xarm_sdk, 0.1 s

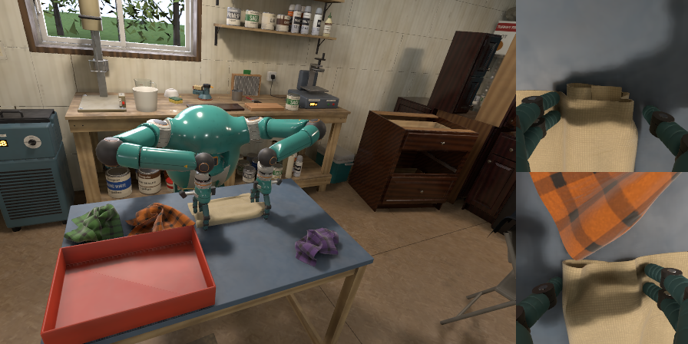R 470 -127 16, -1 -1 -100, -100 -1 1, 90, tips 0 -52 145, 12 55 146, -12 55 146. L 467 120 15, -1 0 -100, 100 0 -1, 93, tips 0 55 145, 12 -55 146, -12 -55 146. Base. Camera 1330 -352 689, -79 40 -46, 40 91 11
right.set_servo_cartesian([470.0, -126.7, 15.7, 179.4, -0.6, -89.4])
right.set_gripper_position(607)
right.move_thumb(0.0, -52.1, 145.5)
right.move_index(11.5, 55.3, 146.1)
right.move_middle(-11.5, 54.6, 146.1)
left.set_servo_cartesian([467.0, 120.4, 15.4, -179.3, -0.1, 90.0])
left.set_gripper_position(627)
left.move_thumb(0.0, 55.1, 145.2)
left.move_index(11.5, -55.1, 146.0)
left.move_middle(-11.5, -55.0, 146.0)
base.move(0.0, 0.0, 0.0)

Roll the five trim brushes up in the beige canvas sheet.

right.set_servo_cartesian([469.9, -126.8, 14.9, 179.5, -0.6, -89.4])
right.set_gripper_position(557)
right.move_thumb(0.0, -49.1, 145.5)
right.move_index(11.5, 50.2, 146.7)
right.move_middle(-11.5, 49.5, 146.7)
left.set_servo_cartesian([466.8, 120.5, 14.7, -179.4, -0.1, 90.0])
left.set_gripper_position(535)
left.move_thumb(0.0, 43.6, 145.2)
left.move_index(11.5, -48.4, 146.5)
left.move_middle(-11.5, -48.4, 146.5)
base.move(-0.1, 0.0, 0.0)
